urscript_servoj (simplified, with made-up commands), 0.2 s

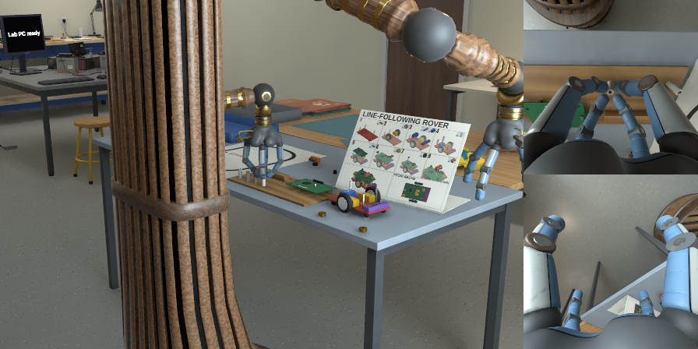R joints 91 70 -108 94 68 -75 -80, 514 -631 968, 0 0 -100, 0 100 0, 195, tips 0 -110 179, 109 0 179, 0 109 179, -109 0 179. L joints -65 -24 47 112 17 -94 -22, 430 250 832, 0 0 -100, -71 70 0, 20, tips 0 21 177, 19 0 176, 0 -18 176, -18 0 176. Torso joints 563. Base. Camera -1030 -1512 1467, 61 74 -27, 77 -64 -1
right: servoj([1.5796, 1.2193, -1.8781, 1.6397, 1.1857, -1.3076, -1.4035])
right: rq_move(0)
right: set_thumb([0.000, -0.110, 0.179])
right: set_index([0.109, 0.000, 0.179])
right: set_middle([0.000, 0.109, 0.179])
right: set_ring([-0.109, 0.000, 0.179])
left: servoj([-1.1319, -0.4262, 0.8124, 1.9572, 0.3035, -1.6484, -0.3886])
left: rq_move(230)
left: set_thumb([0.000, 0.021, 0.177])
left: set_index([0.019, 0.000, 0.176])
left: set_middle([0.000, -0.018, 0.176])
left: set_ring([-0.018, 0.000, 0.176])
set_torso([0.563])
set_base([0.000, 0.000, 0.0000])

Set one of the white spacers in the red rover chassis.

left: servoj([-1.1344, -0.4288, 0.8044, 1.9382, 0.3022, -1.6227, -0.3842])
left: rq_move(246)
left: set_thumb([0.000, 0.016, 0.175])
left: set_index([0.012, 0.000, 0.173])
left: set_middle([0.000, -0.012, 0.173])
left: set_ring([-0.012, 0.000, 0.173])
set_base([0.000, 0.000, -0.0001])
